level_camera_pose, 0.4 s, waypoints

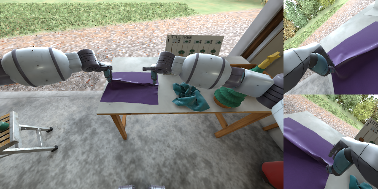R 89 499 530, -1 100 1, 1 -1 100, 36, tips 21 30 153, 30 86 155, 5 86 155. L -235 493 539, -1 100 1, -2 1 -100, 0, tips 23 -44 154, 30 -62 155, 8 -59 154. Base. Head 0 52. Camera 564, 0 78 62, 100 0 0
R522625382499600501501499600036t500500500i500500500m500500500 L441623385499600501498501400000t500500500i500500500m500500500 B500500500 E500500

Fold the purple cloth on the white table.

R522628382498600501501499600036i501500500m500499500 Lt503461483i499525488m498510494
